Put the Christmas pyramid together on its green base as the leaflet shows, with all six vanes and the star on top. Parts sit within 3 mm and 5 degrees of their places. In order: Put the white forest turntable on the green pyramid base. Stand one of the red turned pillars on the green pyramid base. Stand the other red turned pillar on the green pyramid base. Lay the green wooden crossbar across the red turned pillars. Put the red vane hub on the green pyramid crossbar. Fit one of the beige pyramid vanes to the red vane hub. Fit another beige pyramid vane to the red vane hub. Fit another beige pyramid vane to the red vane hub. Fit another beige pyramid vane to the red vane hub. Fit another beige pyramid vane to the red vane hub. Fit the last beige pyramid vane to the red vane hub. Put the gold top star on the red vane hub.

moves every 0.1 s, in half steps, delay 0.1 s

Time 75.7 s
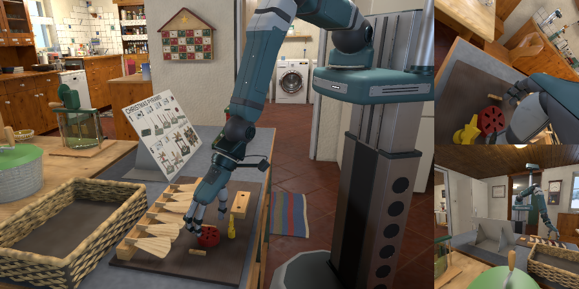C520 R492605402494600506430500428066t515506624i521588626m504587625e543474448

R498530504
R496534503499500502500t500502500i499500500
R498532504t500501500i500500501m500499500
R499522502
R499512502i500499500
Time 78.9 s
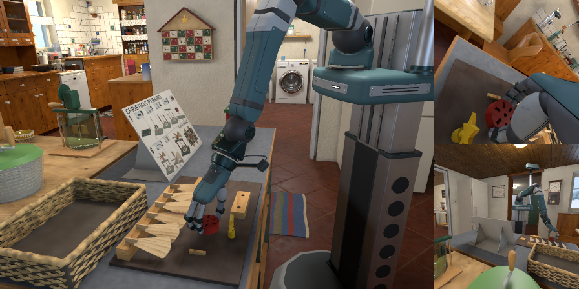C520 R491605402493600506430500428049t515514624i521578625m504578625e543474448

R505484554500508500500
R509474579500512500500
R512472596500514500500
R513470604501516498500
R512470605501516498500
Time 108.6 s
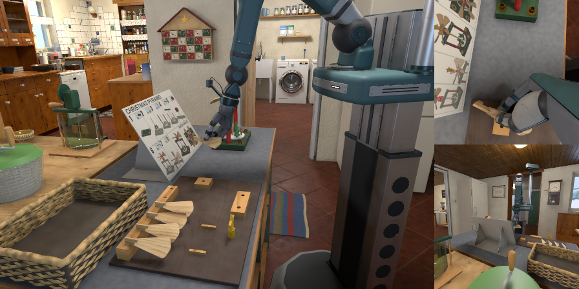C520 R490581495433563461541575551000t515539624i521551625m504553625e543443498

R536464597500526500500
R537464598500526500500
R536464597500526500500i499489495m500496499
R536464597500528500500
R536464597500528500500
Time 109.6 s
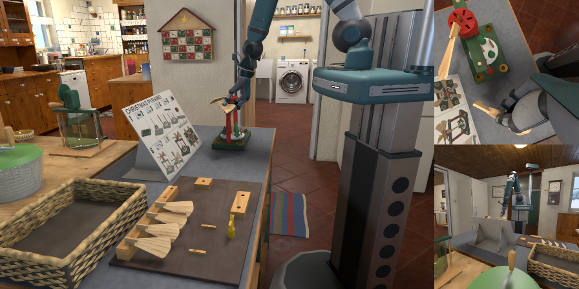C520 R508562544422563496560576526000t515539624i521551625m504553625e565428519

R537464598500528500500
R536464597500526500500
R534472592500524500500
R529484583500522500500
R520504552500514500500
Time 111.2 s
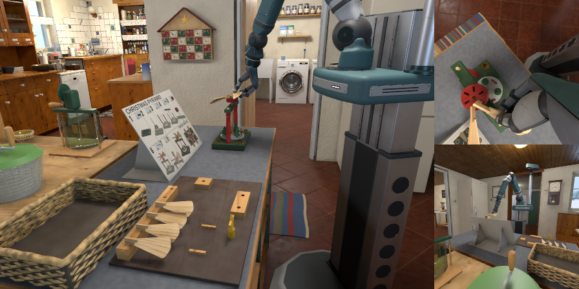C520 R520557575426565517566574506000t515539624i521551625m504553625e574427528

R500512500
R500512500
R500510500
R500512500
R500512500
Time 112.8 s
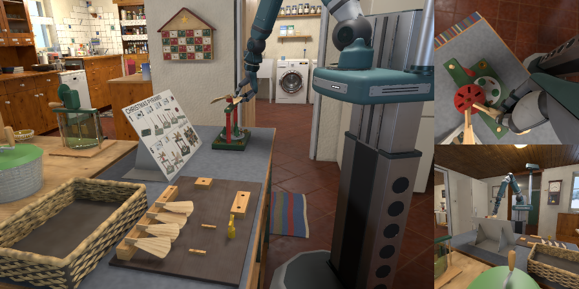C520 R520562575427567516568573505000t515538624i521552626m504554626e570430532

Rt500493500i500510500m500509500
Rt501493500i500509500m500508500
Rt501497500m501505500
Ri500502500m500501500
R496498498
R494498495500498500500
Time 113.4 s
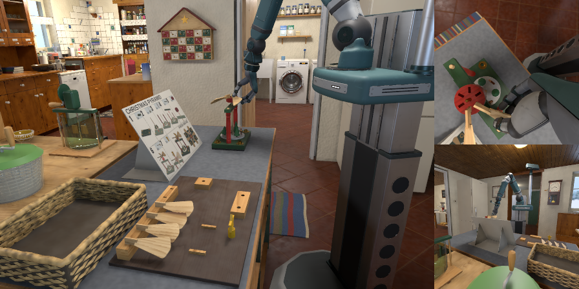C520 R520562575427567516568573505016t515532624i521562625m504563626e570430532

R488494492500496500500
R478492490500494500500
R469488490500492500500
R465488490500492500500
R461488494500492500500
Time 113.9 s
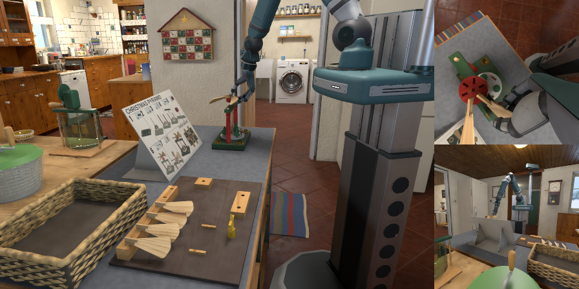C520 R516560573427567513568573508015t516532624i521562626m504562626e569429530

R460490501
R461494508500496500500
R464498510
R471500510500498500500
R480500508
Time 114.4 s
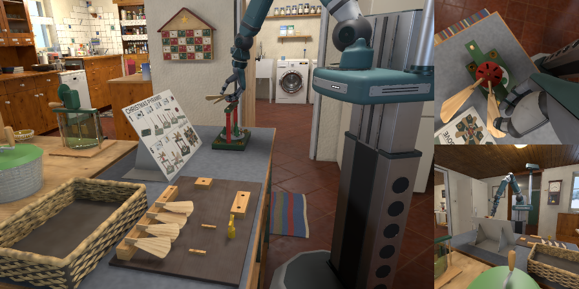C520 R506558573426567510567573511015t516532624i521562626m504562626e566431530

R488498506
R496498505
hold
hold
hold
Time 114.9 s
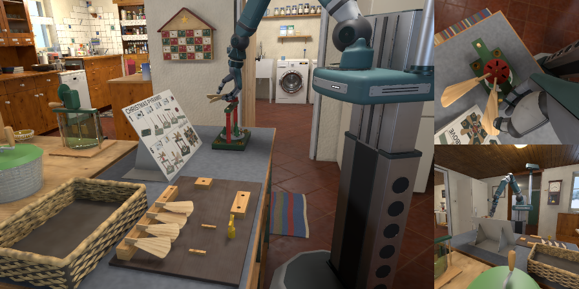C520 R503558575426567509567573511015t516532624i521562626m504562626e565432531

R500502482
R499504464499500502500
R495508440499496502500
R491514421499490502500
R485526406500482500500
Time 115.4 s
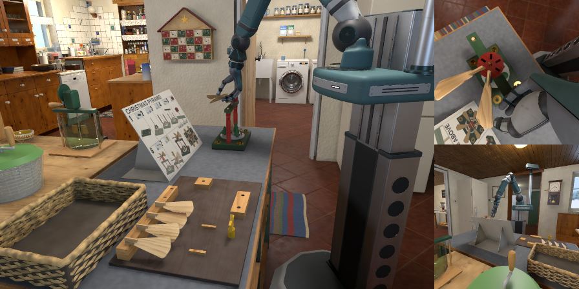C520 R503559568425566508567574512015t516532624i521562626m504562626e564431528

R477534400500476500500
R474538397500472500500
R475538395500470500500
R475538395500470500500
R473536394502470501500
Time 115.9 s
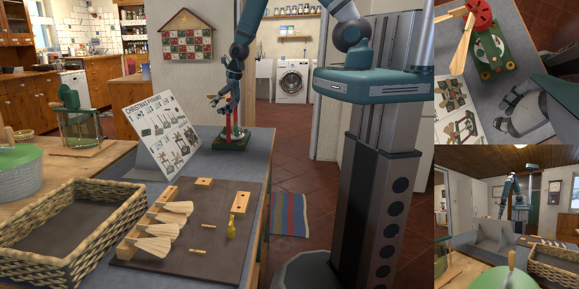C520 R498566545425566495563574523015t516532624i521562626m504562626e557434520

R473536394502470501500
R473536394502470501500
R474538392500470500500
R473538394502470501500
R475538395502470501500
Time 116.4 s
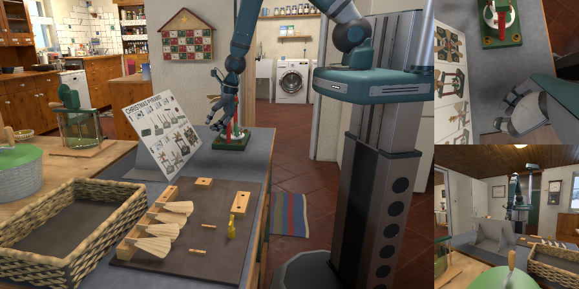C520 R491577516429566474553574541015t516532624i521562626m504562626e546440509

R473536394501470503500
R474536392500472500500
R474536392500472500500
R475536395501472503500
R475538395501474503500
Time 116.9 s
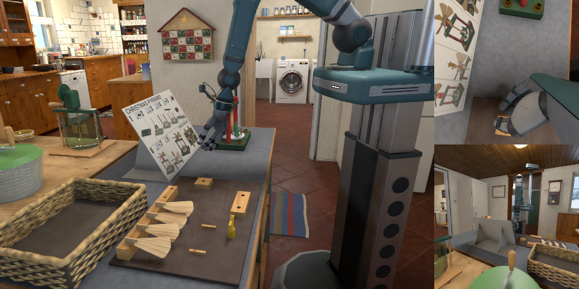C520 R484587488438566457540574554015t516532624i521562626m504562626e538449495

R475538395499476502500
R474536392500476500500
R475536395502476501500
R475536395501476503500
R474532397499480502500
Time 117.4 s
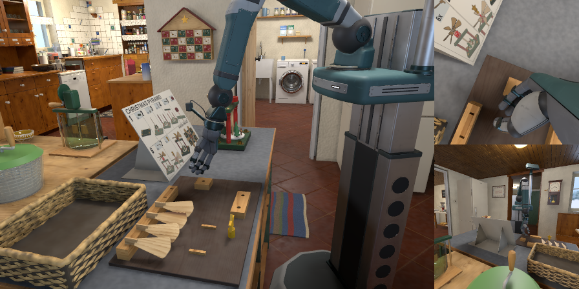C520 R478597461449565444526574562015t516532624i521562626m504562626e533460479

R472526400499484502500
R475514417
R481506438498496499500
R488500461498500499500
R492498479
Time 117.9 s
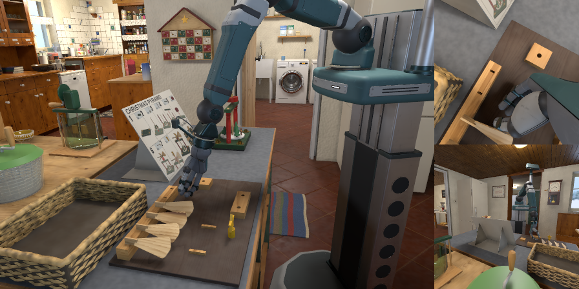C520 R472602438456565438519574565015t516532624i521562626m504562626e532470467

R498498490
hold
hold
hold
R495508496
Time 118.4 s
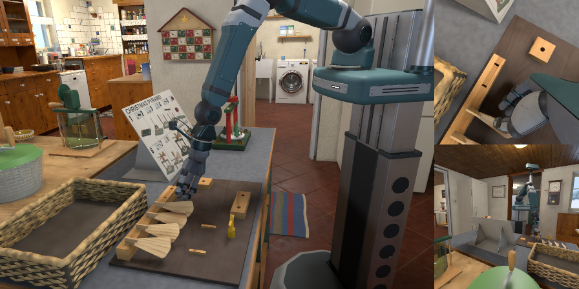C520 R471602435455565438519575564015t516532624i521562626m504562626e533471466

R491514487i500499500m501499500
R487520481
R484520479
R486520482t500504499i500497499m500498499
R489514486499500502500t499500500i500499500m500499500
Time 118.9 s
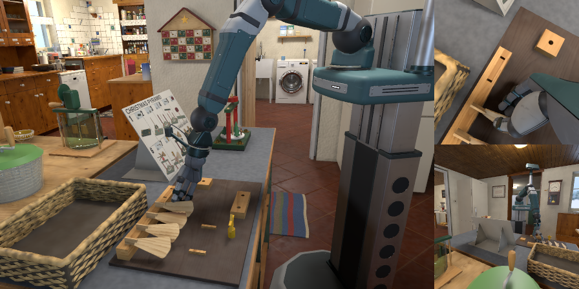C520 R468606431456564438519575564014t516532624i521561625m505561626e532476464

R495508493t500503499i500497499m500498499
Rt500507498i500495499m500497499
R500500500t501509498i500494498m500497499
Rt500500502i500498501m500497501
Rt500494502i500499501m500497501
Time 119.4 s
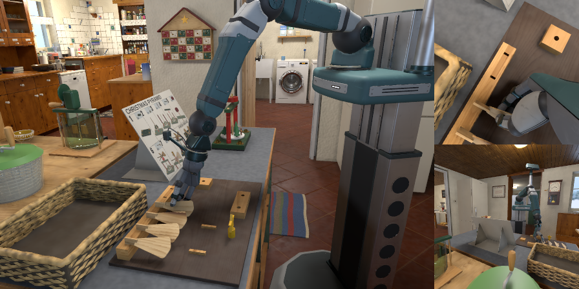C520 R467608430455564437518575563002t516539622i521555624m504558624e531479463

Ri500499501m500496500
Rt500496500i500496500m500495500
Ri500496500m500495500
Rt500505499i500499499m500500499
Rt501512497i499496498m500499498
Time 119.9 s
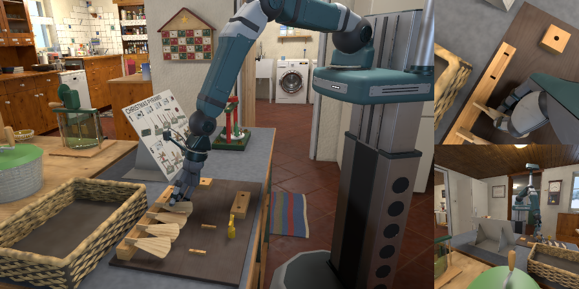C520 R467608430455564437518575563004t515533624i521552625m504551625e531479463

Rt500505500i500499500m500499500
Rt500499500i500501500m500500501
Rt500505498i500496498m500498499
Rt501513495i499492496m500496497
Rt501515494i499491496
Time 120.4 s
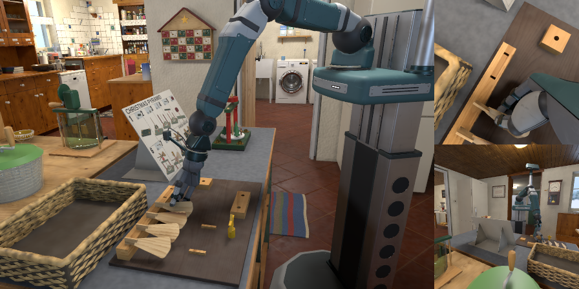C520 R467608430455564437518575563000t515537623i521551624m504552625e531479463

R500498500t501513495m500496498
R500494500
R500490500t501512496
R502484501
R500480500
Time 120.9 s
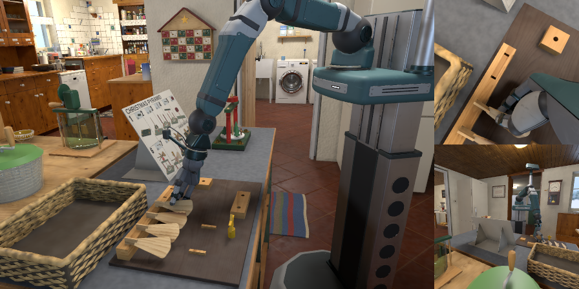C520 R467607430455564437518575563000t515538623i520551624m504551624e531478463

R500480500
R500482500
R500486500
R500490500
hold
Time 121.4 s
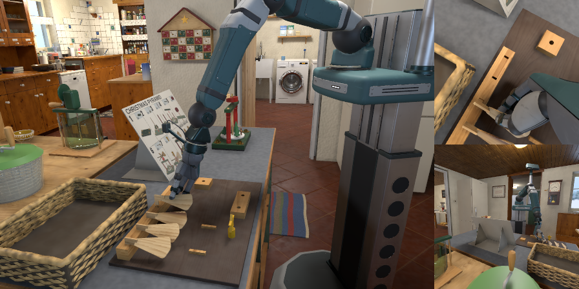C520 R467602430455564437518575563000t515538623i520551624m504551624e532474464

hold
hold
R508492524501504498500
R519482549501508498500
R526472575500510500500
R533468589500512500500
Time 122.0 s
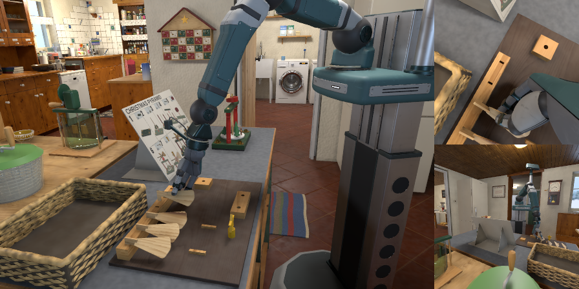C520 R469600434454564439521575563000t515538623i520551624m504551624e533471466

R535466594501514498500m500495498
R537466595501514498500
R536466597501514498500
R536466597501516498500
R534466596500518500500
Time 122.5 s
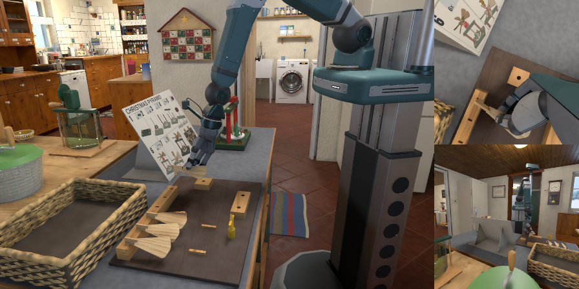C520 R477592456448565444527574561000t515538623i520551624m504551624e535457478

R534466596500518500500
R536466597501518498500
R535466599501520498500
R535468599501522498500
R535466599501522498500
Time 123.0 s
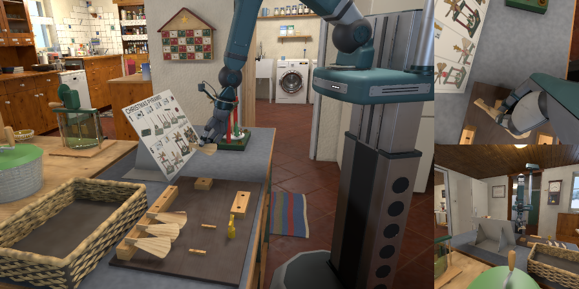C520 R487583483439565455538574555000t515538623i520551624m504551624e541445492

R536466597501522498500
R536466597501522498500
R535466599501524498500
R535466599501526498500
R535466599500526500500
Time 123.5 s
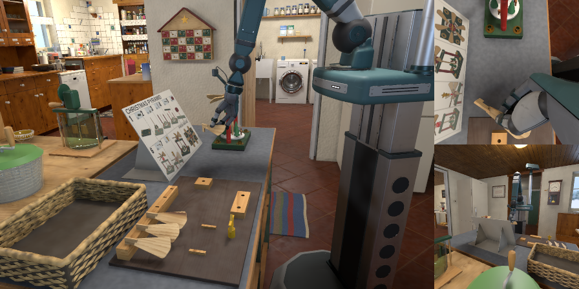C520 R496574508432566468549573547000t515538623i520551624m504551624e550436505

R535466599500526500500
R535466599501526498500
R537466600501526498500
R537466600501526498500
R537466600501526498500
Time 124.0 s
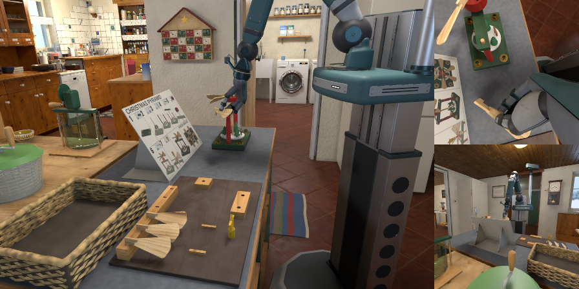C520 R505565533427567484559573534000t515538623i520551624m504551624e562429515

R535466599500526500500
R534466600500526500500
R536466601501526498500
R537466600501526498500t500513496m501495497
R533474593500524500500
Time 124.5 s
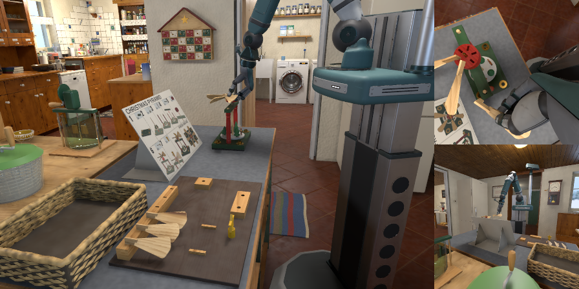C520 R514556558426567501566572520000t515538623i520551624m504551624e572425522

R529486583500520500500
R519504553500512500500
R508518524
R502518505
R502512501
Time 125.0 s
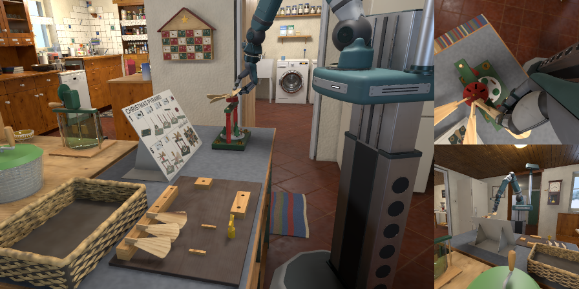C520 R520554575427568511569572510000t515538624i520551624m504551624e575426528

hold
hold
hold
hold
R499504502500498500500
R499508502501496498500
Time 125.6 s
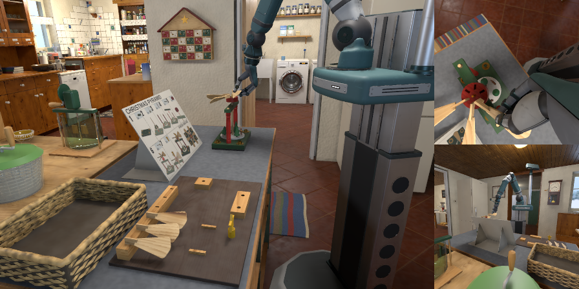C520 R520556575427568512569572510000t515538624i520551624m504551624e574427529

R500510500
R500510500
R500510500501502503500
R496510498501508503500
R495512497498512504500
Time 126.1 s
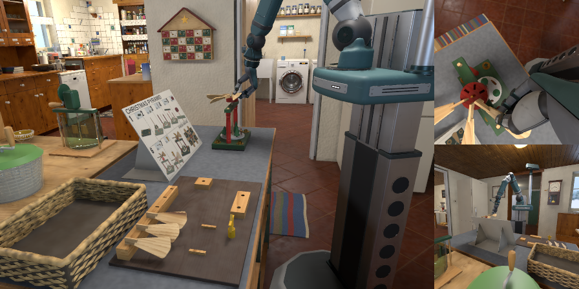C520 R520559575427567512568572511000t515538624i520551624m504551624e573428530

R493512497498512504500
R495510497498510504500
R496510498499508502500
hold
hold
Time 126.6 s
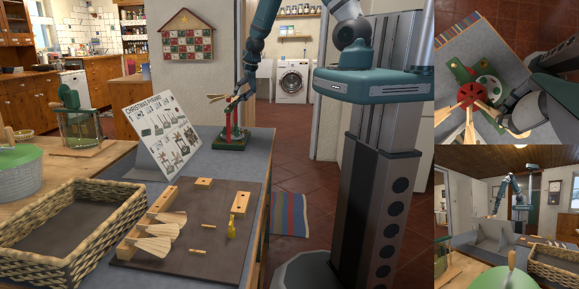C520 R518561575427566517567574504000t515538624i520551624m504551624e570429531

hold
Rt500510497i500494498m500496498
Rt500503499i500498499m500499499
Rt500499500i500501500m500501500
Rt500497500i500503500m500503500
Rt500495500i500505500m500505500
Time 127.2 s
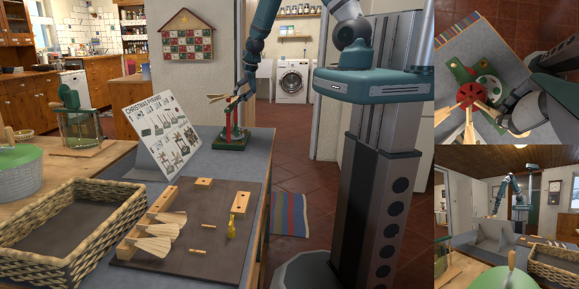C520 R518561575427566517567574504001t515537624i520552624m504552624e570430531

Rt500494500i500508500m500509500
Rt500497500i500507501m500507501
Rm500505501
Ri501502501
R495498496
R489496495500498500500
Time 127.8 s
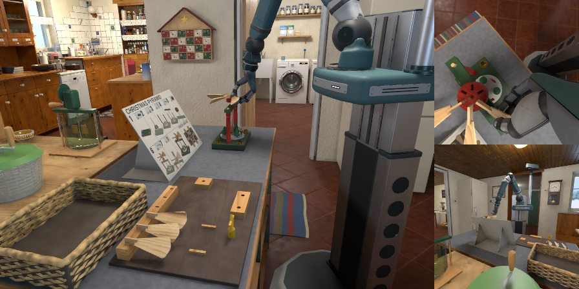C520 R518561575427566517567574504014t515532624i521561625m504561625e570430531

R481492493500496500500i500501500
R473490492500494500500
R466488493500492500500
R461488494500492500500
R460490501500494500500
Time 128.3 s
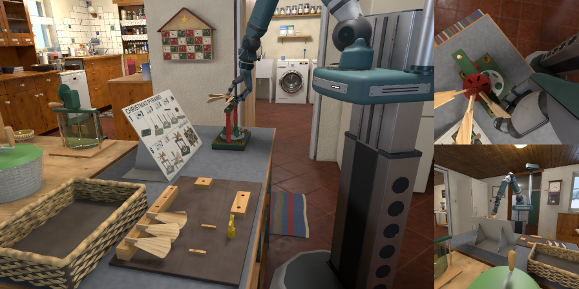C520 R513559573426566514567574507015t515532624i521562625m504562625e569430530

R460492505
R464496511500498500500
R469498514
R479500512
R487500509
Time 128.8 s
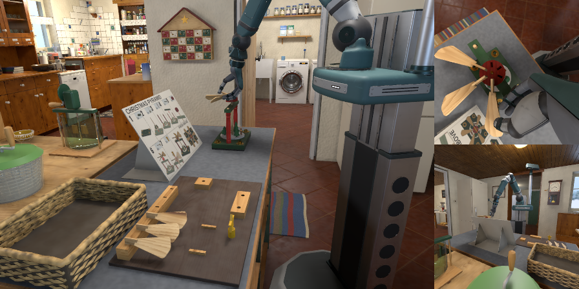C520 R504558574426566512567574509015t515532624i521562625m504562625e565432530

hold
R498500504
hold
R500500500
hold
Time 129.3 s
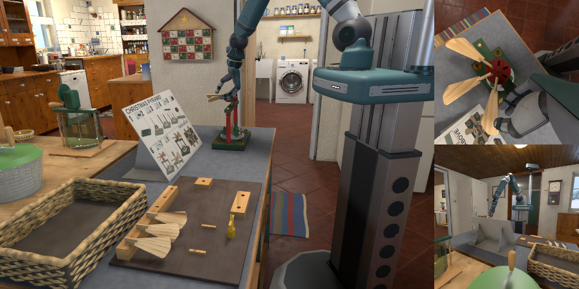C520 R502558576426566512567574509015t515532624i521562625m504562625e564433531

hold
hold
R499500484
R497502465499498502500
R492508438499494502500
R487514421499490502500
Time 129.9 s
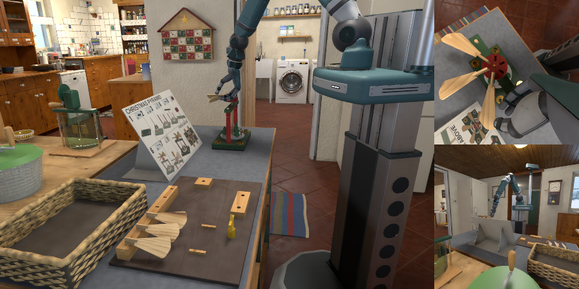C520 R501558571425565511566574509015t515532624i521562625m504562625e564432529

R483524405500484500500
R479530397500476500500
R476534393500472500500
R474534392500472500500
R474534392500472500500
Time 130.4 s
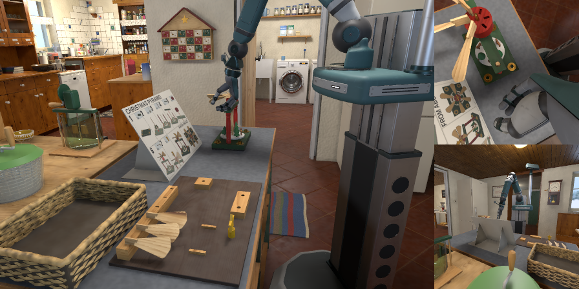C520 R496565546424565497563575521015t515532624i521562625m504562625e559433521

R474534392500470500500
R474536392500470500500
R474536392500470500500
R475534390500470500500
R475532390500470500500
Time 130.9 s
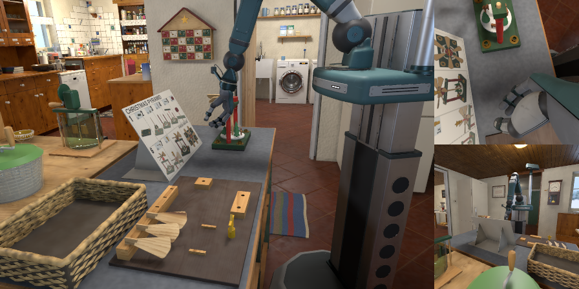C520 R490574518427565478556574537015t515532624i521562625m504562625e549438511

R474534392502470501500
R474534392502470501500
R474534392500472500500
R475534390500474500500
R475534390500474500500
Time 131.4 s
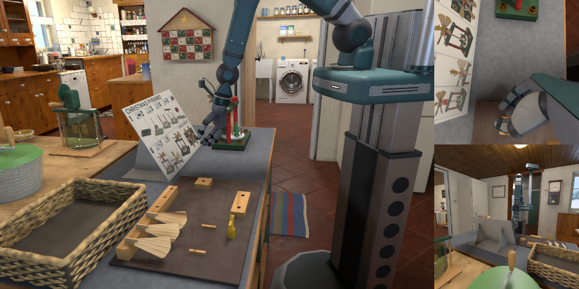C520 R483583491436565460544574550015t515532624i521562625m504562625e540445497

R477534391501474503500
R476534393501474503500
R476534393500474500500
R474534392500476500500
R476534393500478500500
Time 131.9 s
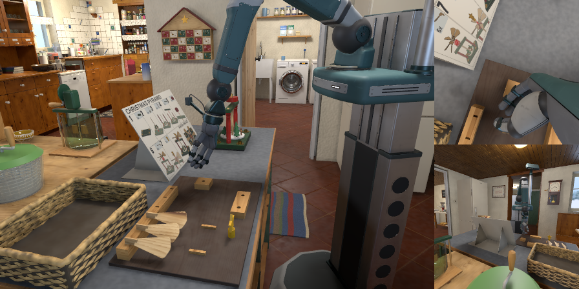C520 R477592463446566447531574560015t515532624i521562625m504562625e535456482

R477534391499478502500
R476532393499478502500
R475528395499482502500
R475524399500486500500
R478514416498492499500
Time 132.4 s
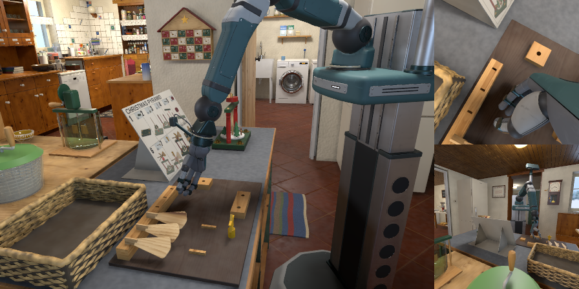C520 R471601435456565438520574564015t515532624i521562625m504562625e533469467

R484504437
R490500460
R495500478
hold
hold
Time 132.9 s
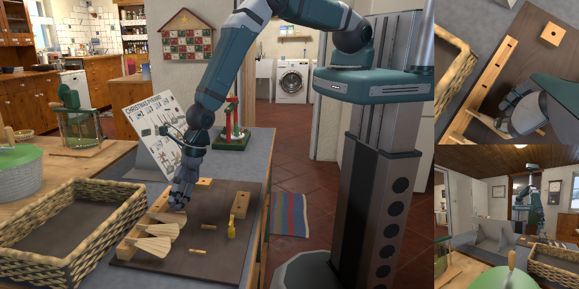C520 R467602422458565437518574564015t515532624i521562625m504562625e534476460

hold
R495506493
R491512487500500500500t500499500
R487520481t501503499i500497499m500499499
R485520480t500501500i500498500m500499500
R486520482t501504499i500497499
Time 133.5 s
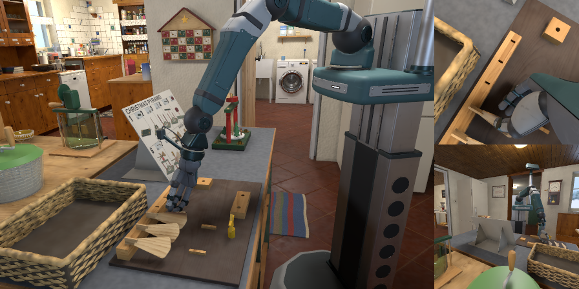C520 R466604420458565436519575564015t515532624i521562625m504562625e533480459

R489514486t501508498i500495498m500497499
R494508490t501515496i499491497m500495498
Rt501512496
hold
R502502501500502500500t500504499i500497499m500499500
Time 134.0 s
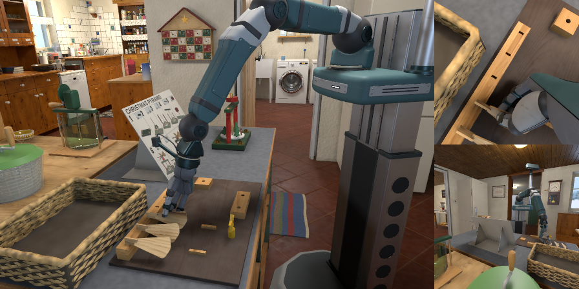C520 R463608416458565436519575564000t516541622i521555623m504557623e533485458

Rt501506498i500495499m500498500
R502500501500500500500t501507497i500495498
R500496500t501509497i500494498m500497499
R500490500t500510497
R500484500t500509497
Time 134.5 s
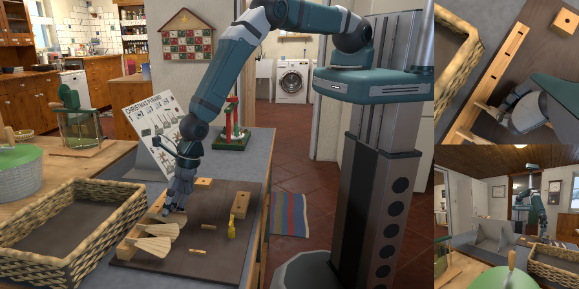C520 R464607417458565436519575564000t516541622i521554623m504556624e533485458

R500480500t500509497i499493498m501497499
R500480500i499492497
R500480500m500496499
R500486500t501510496
R500490500
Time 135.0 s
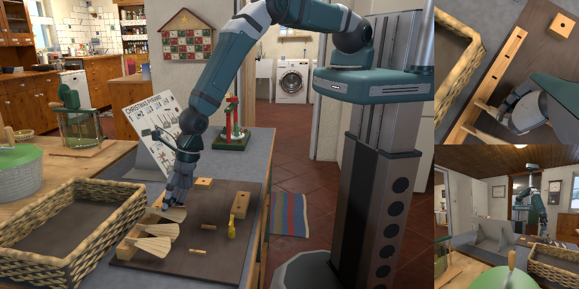C520 R464603416458565436519575564000t516542622i520554624m505556624e533481458

hold
hold
hold
R508492524500502500500
R518484551500506500500
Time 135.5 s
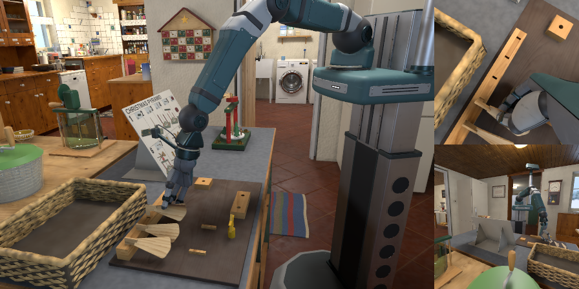C520 R464602416458565436519575564000t516542622i520554624m504555624e534480458

R525474576500510500500
R532470591501512498500
R536468597501514498500
R535468599501514498500
R533468598501514498500
